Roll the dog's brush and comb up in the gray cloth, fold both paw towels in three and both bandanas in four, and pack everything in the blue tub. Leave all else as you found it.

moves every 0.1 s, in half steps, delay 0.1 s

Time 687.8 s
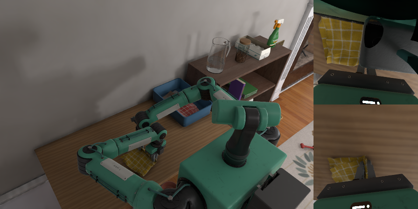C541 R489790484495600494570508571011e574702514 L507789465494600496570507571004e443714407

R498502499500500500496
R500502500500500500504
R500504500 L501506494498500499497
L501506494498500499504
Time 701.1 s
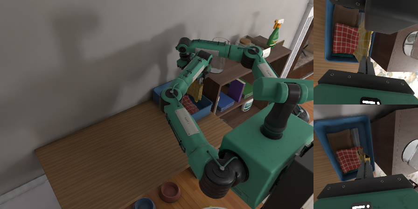C541 R561731588524597510577475558004e634673547 L575730566508595530578475558003e524687468

R515524510505500496500 L516526508505500496500
R513530509 L515530506505500496500
R511534505504500497500 L512534504
R507534504505500496500 L508532502502500496500
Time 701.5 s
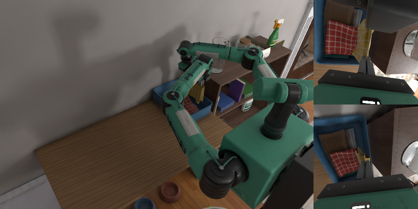C541 R564737590526596512577472558004e636675548 L578736569511594533577471557003e526691470

R501530498e485514499 L504530497502500496500
R495526493e483510498 L496526494502500496500
R489522490503500499500 L492524489502500496500
R487522486 L488522485
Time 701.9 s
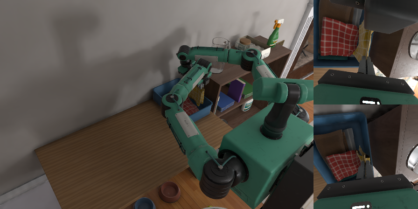C541 R564744590528595514576469557004e635678549 L578743569513593533576469557003e526695470

R485518486503500499500 L486518484501502498500e480510492
R483514485 L484516483499502497500
R481510484503498499500 L482512482499500497500
R478508482 L481508481500500496500
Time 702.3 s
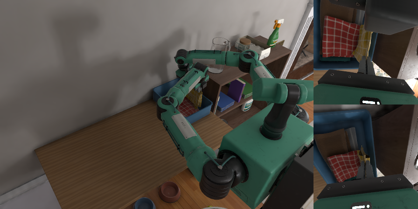C541 R561748588529595515576468557004e632680548 L575747567515593533576468557003e521698468

R476508481501500498500 L477508479
R476506481 L477506479
R480502483503500499500 L482502482
R489498487 L489498487499500497500
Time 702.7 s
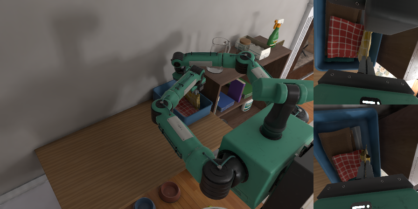C541 R556750584530594515575467557004e628681547 L571749563516593534575466557003e515700465

L496498491
hold
hold
R499498497
hold
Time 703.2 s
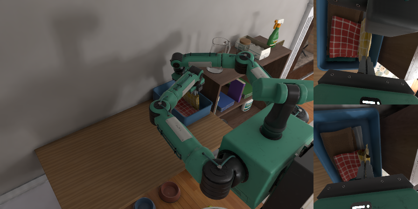C541 R555750583530594516575466556004e627682547 L570749562517593533575466557003e513701464

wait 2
R495498493 L495498493
R489500490501500498500 L489500487
R481504484 L481504481501502498500
R477506479503500499500e469504491 L475506478
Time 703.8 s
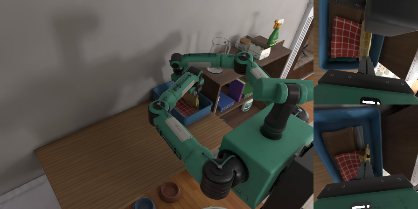C541 R554750583530594516575466556004e625682546 L569750561517593533575466557003e512701463

R475508478503500499500 L476510476499502497500
R475510478504498497500 L476512476499502497500
R477514479 L475514478500502496500
R474516480504500497500 L475514478
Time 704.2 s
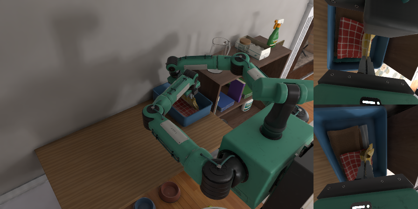C541 R550753579532593518575464556004e620682545 L564752557519592533575465556003e506703459

R476518481 L477518479500500496500e474510480
R477522479504500497500 L479522480500500496500e478514482
R479522480 L479522480500500496500
R479524480 L481524481500502496500
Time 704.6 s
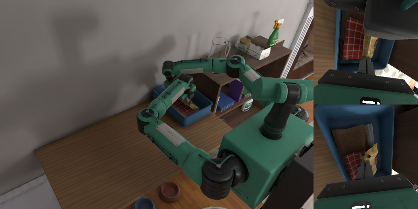C541 R544758574533592520574461555004e615685542 L558757553522592533574462555003e500706455

R481526484503500499500 L480524483
R483528485504500497500 L482528482
R485528486 L485528486501500498500
R489528487 L489528487500500496500
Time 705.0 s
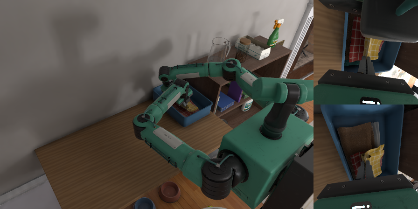C541 R540763572534592521573460555004e610689540 L554762550524591533574461555003e496710451

R489526490 L490528488
R493526492e477516488 L491526491498502499500
R495524493 L495524493498502499500
R495522493502498501500 L496522494
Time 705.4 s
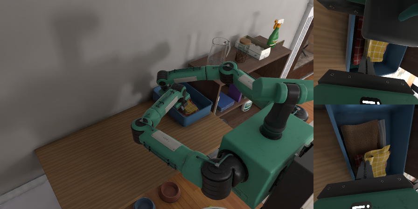C541 R538770570535591521573459555004e606693538 L552769548526591532573460554003e494714448

R498518495 L496516494
R499510497 L499510497
L501504498
hold
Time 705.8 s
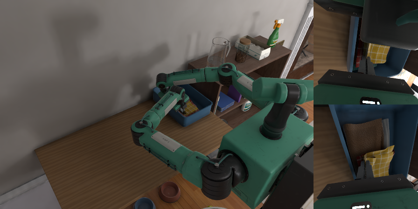C541 R537773569534591522573459555004e605694537 L551772548526591532573459555003e494717447

hold
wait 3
R504498497500500500512 L502498496500500500511
hold
R501498498
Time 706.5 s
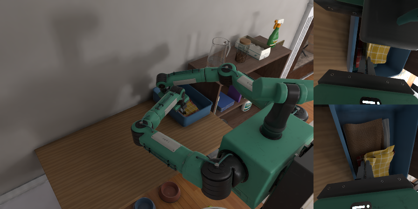C541 R537773569534591522573459555012e605695538 L551773548526591532573459555013e494717447

hold
hold
hold
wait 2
R500494496 L497496496
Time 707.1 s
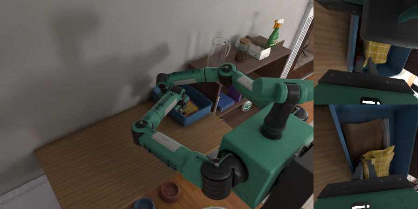C541 R537773569534591522573459555016e605695537 L551773548526591532573460555014e494717447

R498490495 L496492495
R496482491 L495482493
R492476489 L492476489498500499500e491486495
R487470486 L487470486e488480494
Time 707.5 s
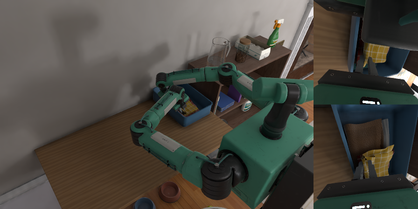C541 R536771568534591522573459555016e605694537 L550771547526591532573459555014e493716447

R485466486499500502500 L483466485499500502500
R483460485498500504500 L486462484498500504500
R487456486497500505507 L490456484496500507508
R493450492493500510500 L495450488494500512500
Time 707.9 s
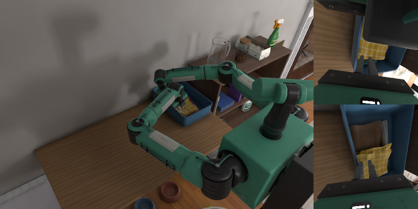C541 R533764566533592521574461556016e604691536 L547764544525592531574461555014e490711445

R496442498487500516514 L500444491492500516512
R503436504486502518500e527472514 L508438493490500520500
R505432507486502518511e529470513 L515432492489500521510
R508424511486500518500e531474514 L520424492489498521500
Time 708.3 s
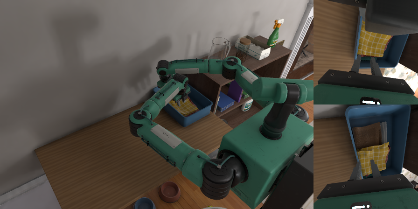C541 R532752566523596513577474558039e609685539 L548752542514596525578474557039e492702448

R510422512486500518500e534478513 L521422495490498520500
R511436510488500514500e525480508 L519436498492500516500
R510458507494500508500e512490504 L516458499495500511500
R504480502496500503500 L508480497
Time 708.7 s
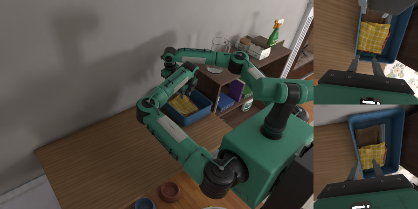C541 R534738569512599504579488560041e617679542 L552737542501598518580488559040e499689454

hold
R497498496
hold
R503498495 L500498496
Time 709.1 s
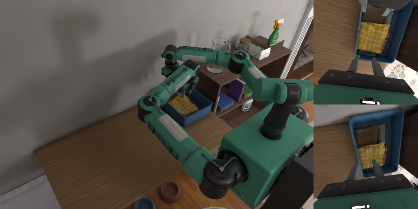C541 R534737569511599503580489560041e617678542 L552736542500598517580489560040e501687455

R506496485502502501500 L495496484
R509494473501506503508 L485494468497502501509
R516492456501510503500 L473492448e462494469
R523492442501514503506 L466492431497502501505e449494456
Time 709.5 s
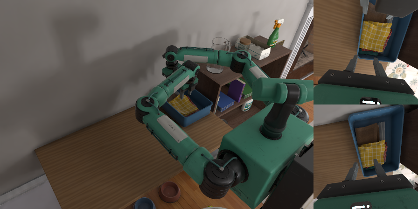C541 R535736566510599503581490557049e620678543 L550736538500599516580490559049e498687453

R525490434500516504500 L462492422496502503500e447492450
R524490436498516504505 L462492422496502503506
R526492437498516504500 L462492424496502503500
R523492438499514502506e522490505 L462492424495502502506
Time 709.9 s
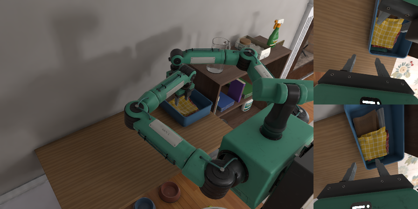C541 R540735553508600502587492548060e628676546 L543734522498599515581492558060e487685443

R526490437499514502500e523486503 L461492424
R524490436500516504506e525490504 L461490424495502502505
R524492436500516504500e521494504 L463492423
R526490437498514504505e517492502 L464490425496502503506
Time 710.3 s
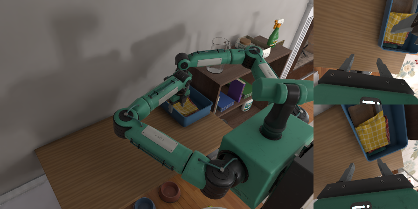C541 R545733540505600502593495538072e634673547 L535733506497599512582495557071e478684430

R525492439498514504500 L462492424496502503500
R526492437498516504506 L462492424495502502506
R526492437499516502500 L462492424495502502500
R526490437499516502508 L462492424495502502507
